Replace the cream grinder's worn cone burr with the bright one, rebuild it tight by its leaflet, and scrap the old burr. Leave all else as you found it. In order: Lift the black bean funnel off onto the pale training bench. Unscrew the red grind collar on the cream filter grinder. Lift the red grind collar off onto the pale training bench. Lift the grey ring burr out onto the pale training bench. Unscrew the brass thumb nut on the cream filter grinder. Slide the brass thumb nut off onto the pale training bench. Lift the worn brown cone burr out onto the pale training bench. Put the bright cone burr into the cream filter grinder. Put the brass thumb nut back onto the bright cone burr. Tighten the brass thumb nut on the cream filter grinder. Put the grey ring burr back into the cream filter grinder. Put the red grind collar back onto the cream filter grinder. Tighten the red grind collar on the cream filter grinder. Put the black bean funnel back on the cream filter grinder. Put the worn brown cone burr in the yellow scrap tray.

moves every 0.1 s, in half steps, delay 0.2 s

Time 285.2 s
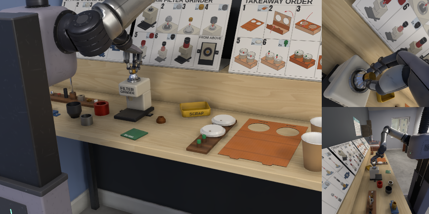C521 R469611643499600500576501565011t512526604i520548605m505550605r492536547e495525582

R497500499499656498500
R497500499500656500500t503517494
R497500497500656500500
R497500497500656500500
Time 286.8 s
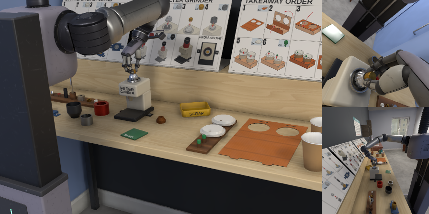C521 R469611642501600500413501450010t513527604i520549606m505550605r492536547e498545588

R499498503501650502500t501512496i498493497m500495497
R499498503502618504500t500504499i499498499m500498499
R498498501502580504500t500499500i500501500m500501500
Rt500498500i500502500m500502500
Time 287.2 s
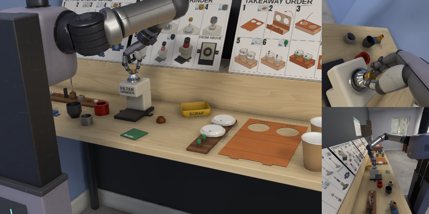C521 R469611642501600500402501520011t513527604i520550605m505550605r492536547e508543576

Rt500497500i500503500m500503500
R498498501500506500500t500496500i500504500m500504500
Rt500493500i500510500m500507500r500499504
Rt500496500i500507500r500498505
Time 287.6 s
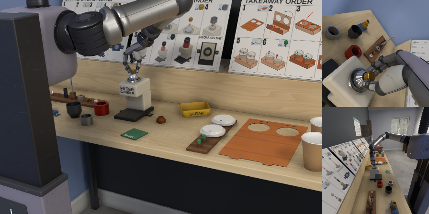C521 R469611643500600500410499544017t513523604i520553606m505553605r492536547e511540569

Rr500498505
Rr500499505
hold
R497500499499484498500
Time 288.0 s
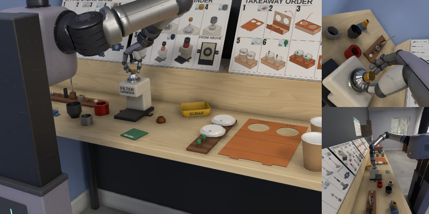C521 R469611643500600500410500544028t513519604i520560606m505559605r492533553e511540569

R497500499499452498500
R498500501499416498500
R496500502500382500500
R496498502501362502500
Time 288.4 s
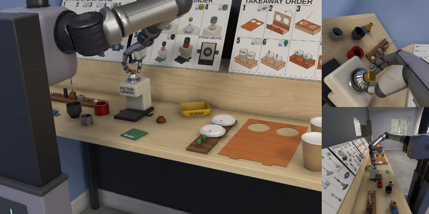C521 R469611642501600500404501527028t513519604i520560606m505559605r492533555e510542572

R496498500499350503500
R496498500498346501500
R496498500498344501500
R496496500500344500500
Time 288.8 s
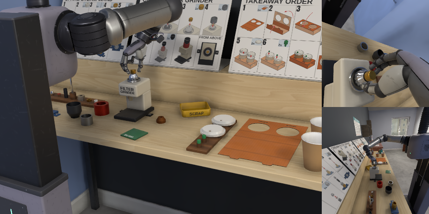C521 R469612643500600501412500453028t513519604i520560606m505559605r492533555e500548586

R496496500500344500500
R495498498499344498500e424478547
R497498499499342498500e431452533
R497496499498342496500
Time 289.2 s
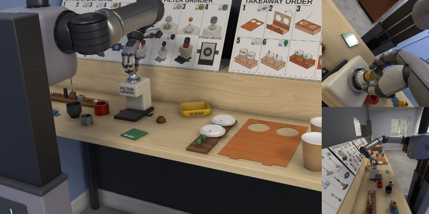C521 R469612643499600501475501403028t513519604i520560606m505559605r492533555e487549597

R499496498498342496500
R499496498499344498500
R501498497499344498500e504436481
R499498498499344498500
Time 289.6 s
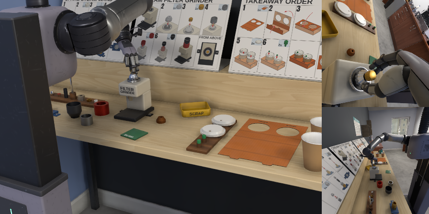C521 R469611643500600501556501417028t513519604i520560606m505559605r492533555e481540599

R499498498499344498500
R497498499499344498500
R497498497500344500500
R497498497498344501500
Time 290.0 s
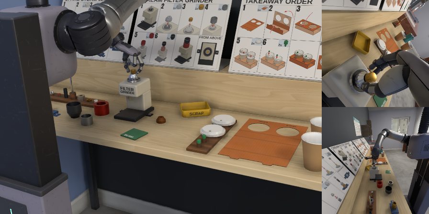C521 R469611643500600501597500475028t513519604i520560606m505559605r492533555e483533595

R497498497498344501500
R497498497500344500500
R495498498500344500500
R496498495502352499500t499505500i500494500m500496500
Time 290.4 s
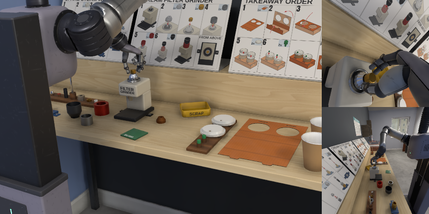C521 R469611643499600500577501564028t513519604i520560606m505559605r492533555e494525583

R497498497502364499500e554498425
R497496497502394499500t500505500i500494500m500496500
R498496501503434501500t500504500i500494500m500496500
Rt500504500i500494500m500496500
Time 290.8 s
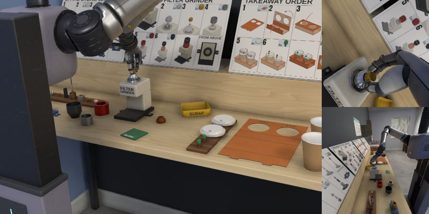C521 R469612642500600499514501599019t512523604i520555606m505556605r492533555e503523571

Rt500504500i500494499m500496500
Rt500499500i500493500m500496501
Ri499498499m500495500
Rt500506498i499497499m500499499
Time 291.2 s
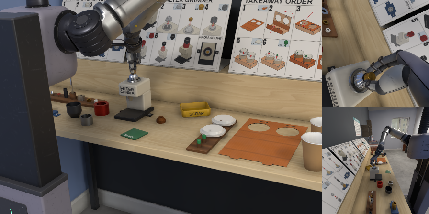C521 R469611643500600500500500600013t513525605i521550606m505552605r492533555e504523569

R499500498499506498500t501514496i498495497m500497497r500501498
R499500498499518498500t502520494i498492497m500495497r500500497
R499500498499546498500m500494497
R498498501500586500500t501517494i498491497m499493497r500500498
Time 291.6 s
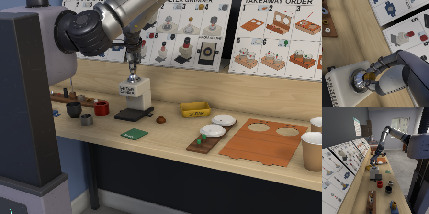C521 R469611643500600500502500600011t513526604i520549605m505551605r492534553e504523570

R498498501500622500500r500500498
R498498501500642500500r500500498e442510581
R500498500502652499500r500500498
R500498500501654497500
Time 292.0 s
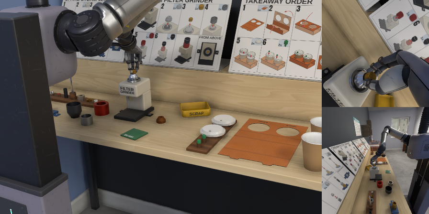C521 R469611643499600499553501585011t512526604i520548606m505551605r492534551e499524577

R499498498501656497500r500501498
R497498499499656498500
R497498497499656498500
R497498497498656501500
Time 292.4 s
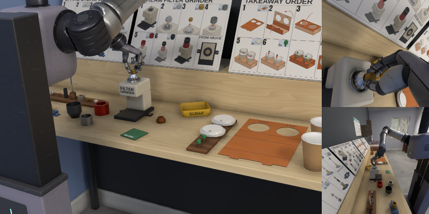C521 R469611643499600501598500518010t512526604i520548605m504550605r492535549e488528590

R497498497498656501500r500501499
R497498497498656501500
R495498498500654500500
R495498498499654498500
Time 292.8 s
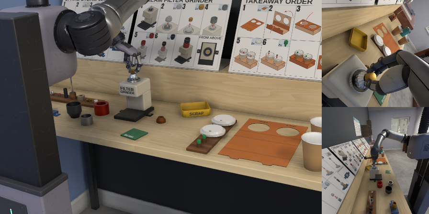C521 R469612643499600500585501448010t511526604i520548605m504551605r492535548e483534596

R496498500500654500500
R496498500500654500500
R496496500500656500500
R496498500498656501500
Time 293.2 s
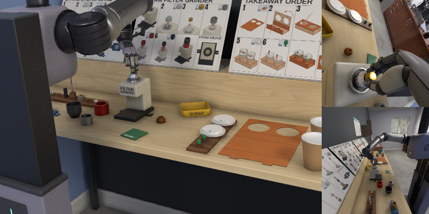C521 R469612643500600501509501400010t511527604i520549606m504551605r492536547e482544599

R496498502498656501500
R496498502498656501500t504516495i498490496e591506433
R496496502500656500500
R496496502500656500500e603498397
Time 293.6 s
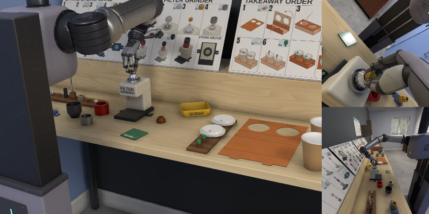C521 R469612643500600500440500420010t512527604i520549606m504551605r492536547e489546595

R498496501501656502500
R498496501501656502500
R496496502502636504500t501508498i498495498m500497499
R496496502502600504500t500499500i500499500m500499500
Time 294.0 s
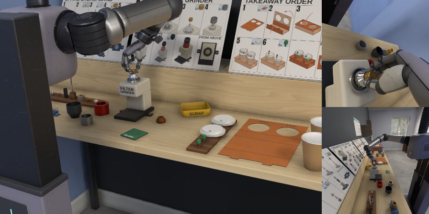C521 R469612642501600500401501490010t513527604i521549606m504550605r492536547e504545582

R496496502501560502500t500499500i500501500m500502500
Rt500498500i500503500m500503500
R498498501500512500500t500497500i500504500m500504500
R497498499t500494499i500510499m500507500r500499502
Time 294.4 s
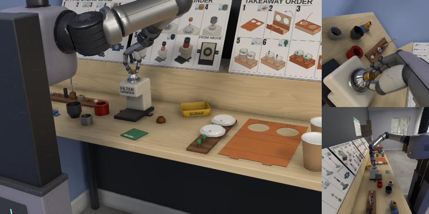C521 R469611643500600500410500543015t512524605i521551606m504552605r492536547e511540570

Rt500493499i499509499r500499504
Rt500497500i499506500m501504500r500498505
Ri499501500r500499505
Rr500500504
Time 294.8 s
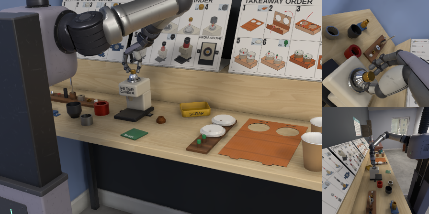C521 R469611643500600500411500545029t512518604i520560605m505559605r492534551e511539570

R497498499500494500500r500500503
R497498499500468500500
R498500501500434500500
R498500501502398499500
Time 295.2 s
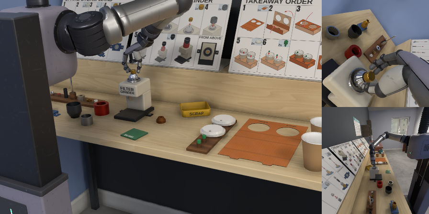C521 R469611643500600500409500541028t512519604i520560605m505559605r492534555e511540570

R496500502500370500500
R496498500500354500500
R496498500500346500500
R496498500498344501500
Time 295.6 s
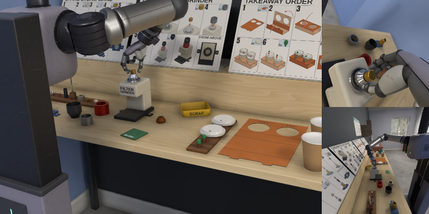C521 R469612643501600500400501492028t512519604i520560605m505559605r492534555e508545577

R496498500498344501500
R496496500498344501500
R496496500499344498500
R497496499499344498500e429466538
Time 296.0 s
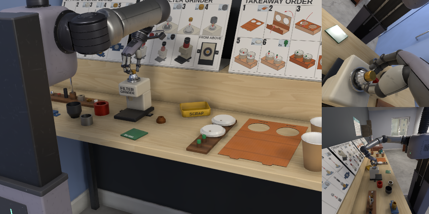C521 R469612643500600501439500421028t512519604i520560605m505559605r492534555e495549592

R497496499501344497500e441442524
R499496498499344498500
R499498498499344498500
R501498497499344498500
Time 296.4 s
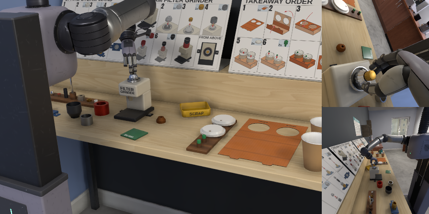C521 R469611643499600501517501401028t512519604i520560605m505559605r492534555e483546599

R499498498499344498500
R499498498499344498500
R497498499499344498500
R497498497499342498500
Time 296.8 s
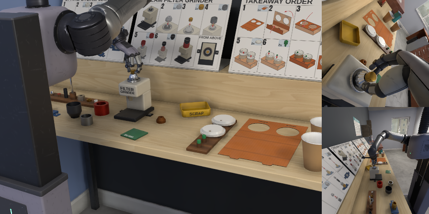C521 R469611643499600501584501446028t512519604i520560605m505559605r492534555e482537597

R497498497500342500500
R497498497500344500500
R497498497500344500500
R497498497500344500500
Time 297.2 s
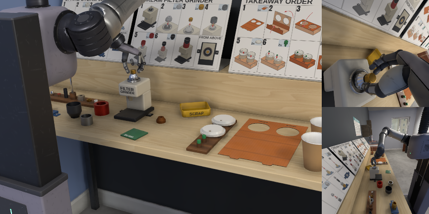C521 R469612643499600500593500537028t512519604i520560605m505559605r492534555e490527587

R494498496500346500500t500504500i500496500m500496500
R496496495502358499500t500505500
R497496497502378499500t500505500i500496500m500496500
R497496499504416498500t500504500i500496500m500496500
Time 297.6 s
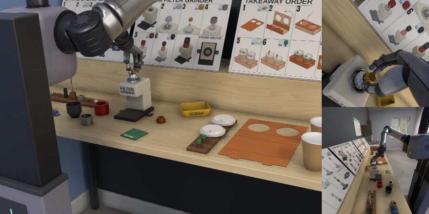C521 R469612643500600499536501593022t512522604i520557605m505556605r492534555e501524574

R499498503502452499500t500504500i500496500m500496500
R499498503t500504500i500496500m500496500
Rt500499500i500495500m500495500
Ri500495500m500499500
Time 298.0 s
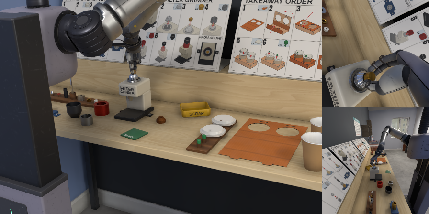C521 R469611643500600500500500600015t513525605i520552605m505552605r492534555e504523570

Ri500497500m500501500
R497500499500502500500t500510498i499498499m500497499
R499500498500512500500t501516496i499497498m500494498r500500498
R499500498500528500500t501511498i499498499m500496499
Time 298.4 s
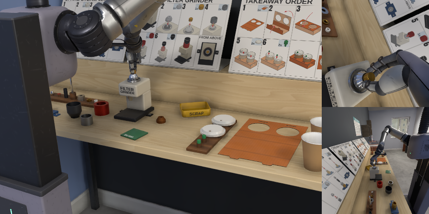C521 R469611643500600500500500600015t513523605i520550606m505552605r492534555e504523570

R498502501500566500500t501511497i499496499m499496498r500500497
R498500501500604500500t501512496i499495498m499494497e473514552
R499500503500634500500i499494498r500500498
R499500503502650499500t501514495r500500498
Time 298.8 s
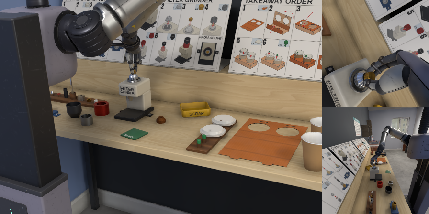C521 R469611642500600499527501596012t513526605i520550605m505551605r492534552e502524573

R498500501502654499500t501516495i499493498m500493497r500500498
R498498501501656497500t502518494m500493497r500500498
R497498499499656498500r500500498
R497498499499656498500r500500498
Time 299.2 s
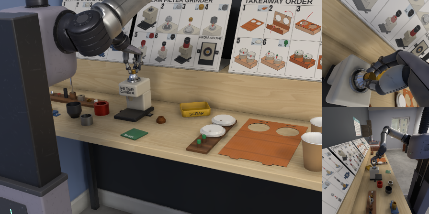C521 R469612643499600500588501548011t512526604i520549605m505550605r492534550e492526585

R497498499499656498500m499492497r500501498
R497498499500656500500
R497498499500656500500
R497498499500656500500
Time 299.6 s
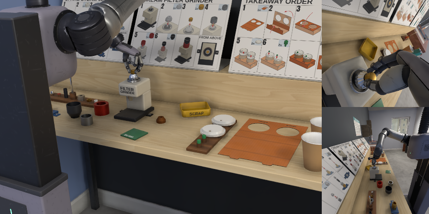C521 R469612643500600501594500467011t512526604i520549605m505551605r492535548e483533595

R495498498498656501500r499501499
R496498500498654501500
R496498500500654500500
R496498500500654500500
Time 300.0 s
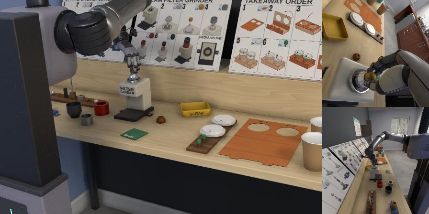C521 R469612643500600500539500408011t512527604i520550605m504551605r491535547e481542599

R497498499500656500500t502516495i498492497m500491496r500501500
R497498499500656500500
R497498499498656501500t500511497i498494498m500493497
R496498502498656501500t500512496e597502422
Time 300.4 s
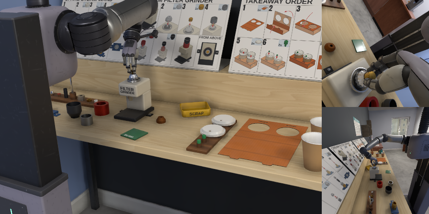C521 R469612643500600501468501405011t513527604i520550605m505551605r491536547e485546598

R496498502499656503500t501514495i498493497m500492496
R496498502501656502500t501516494i499492497m500491496e600496394
R496498502501656502500
R496496502501650502500t500512496i499494498m500493497
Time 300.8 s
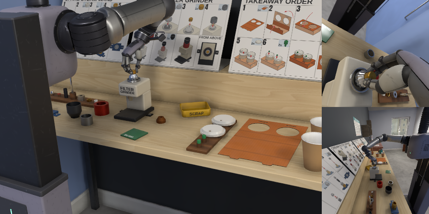C521 R469612642501600500405501469011t513527604i520550605m505551605r491537547e502545584

R496496502501618502500t500504499i499498499m500498499
R496496502502580504500t500499500i499501500m500501500
R499496503501542502500t500498500i499503500m500502500
R499498503501520502500t500498500i500504500m500503500
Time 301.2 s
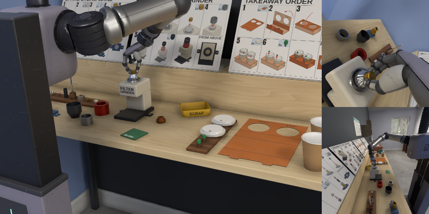C521 R469612642501600500405501532012t513526605i520550605m505551605r491537547e510542573

Rt500497500i500504500m500505500
Rt500494500i500506500m500507500r500499504
Rt500495500r501497505
Rt500497500r501498505
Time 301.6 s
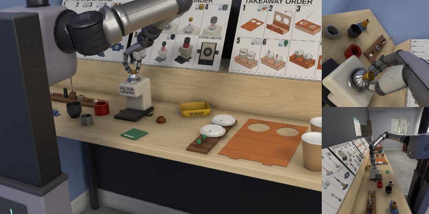C521 R469612643500600500411500545022t513522605i520556605m505557605r491536548e511539570

R497498499500494500500r500499504
R497498499499468498500r500500504
R497498499499434498500
R497500499499398498500
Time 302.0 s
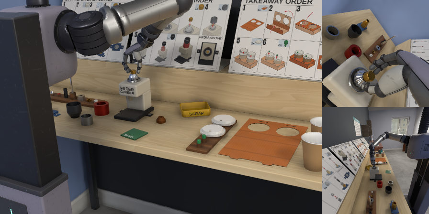C521 R469612643500600500410499543028t513519605i519559605m505560605r492534553e511539570

R496500500500370500500
R496500500501354502500
R496498500499346503500
R496498500498344501500
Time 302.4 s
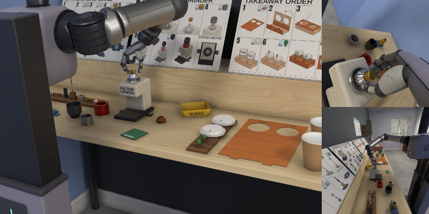C521 R469612643501600500400501492028t513519605i519559605m505560605r492534555e507545577

R496496500498344501500
R496496500499344498500
R496496500499344498500
R496498500499344498500e430468535
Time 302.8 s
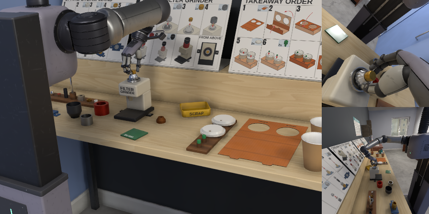C521 R469612643499600501447500415028t513519605i519559605m505560605r492534555e491550594

R497496499499344498500e439444525
R499496498499344498500
R501496497498344496500
R501498497499344498500
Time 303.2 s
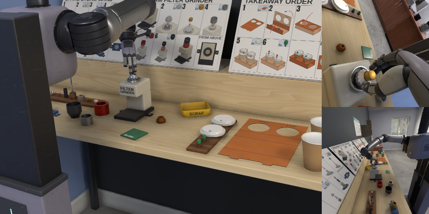C521 R469612643499600501517501401028t513519605i519559605m505560605r492534555e483546599

R499498498499342498500
R499498498499342498500
R497498499499344498500
R497498497499344498500
